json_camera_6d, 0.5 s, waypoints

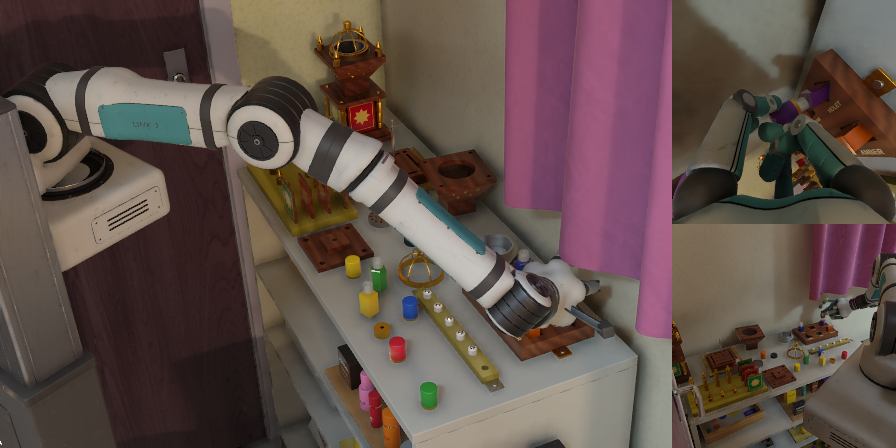R 358 98 1648, 46 -3 89, -88 13 46, 22, tips 0 -18 147, -21 7 88, -10 -14 112, -13 18 147, -39 -13 146. Base. Camera 1115, -8 -83 -55
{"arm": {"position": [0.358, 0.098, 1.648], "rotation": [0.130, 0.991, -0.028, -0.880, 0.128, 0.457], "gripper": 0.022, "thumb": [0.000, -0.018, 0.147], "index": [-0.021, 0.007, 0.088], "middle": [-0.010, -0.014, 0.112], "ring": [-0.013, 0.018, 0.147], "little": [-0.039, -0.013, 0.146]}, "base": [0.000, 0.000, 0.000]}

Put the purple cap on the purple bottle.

{"arm": {"position": [0.357, 0.101, 1.648], "rotation": [0.129, 0.991, -0.032, -0.880, 0.129, 0.457], "gripper": 0.007, "thumb": [0.000, -0.014, 0.144], "index": [-0.020, 0.007, 0.093], "middle": [-0.012, -0.016, 0.105], "ring": [-0.010, 0.011, 0.144], "little": [-0.039, -0.013, 0.146]}, "base": [0.000, 0.000, 0.000]}
